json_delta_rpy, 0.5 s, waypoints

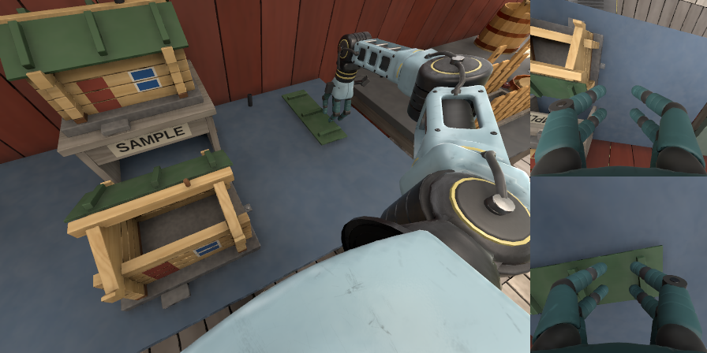R 479 -596 860, 0 0 -100, -93 37 0, 30, tips 18 -23 131, 19 23 131, -19 23 131, -19 -23 131. L 419 256 1110, 0 -1 -100, -3 100 -1, 33, tips 19 25 131, 19 -24 131, -19 -25 131, -19 24 131. Base. Camera 113 -42 1338, 47 -33 -81, -57 -82 0

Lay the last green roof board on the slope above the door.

{"right": {"position": {"x": -0.6, "y": -1.6, "z": -0.7}, "thumb": {"thumb_x": 0.0, "thumb_y": -0.2, "thumb_z": 0.0}, "index": {"index_x": 0.0, "index_y": -0.1, "index_z": 0.1}, "middle": {"middle_x": 0.0, "middle_y": -0.1, "middle_z": 0.1}, "ring": {"ring_x": 0.0, "ring_y": -0.3, "ring_z": -0.2}}, "left": {"position": {"x": -1.2, "y": -2.1, "z": 0.9}, "rotation": {"roll": 0.1, "pitch": -0.1, "yaw": 0.0}, "thumb": {"thumb_x": 0.0, "thumb_y": -0.3, "thumb_z": -0.2}, "index": {"index_x": 0.0, "index_y": 0.4, "index_z": -0.1}, "middle": {"middle_x": 0.0, "middle_y": -0.1, "middle_z": -0.1}, "ring": {"ring_x": 0.0, "ring_y": -0.2, "ring_z": -0.4}}, "base": {"forward": -11.5, "left": -70.2, "turn_left": 8.7}}
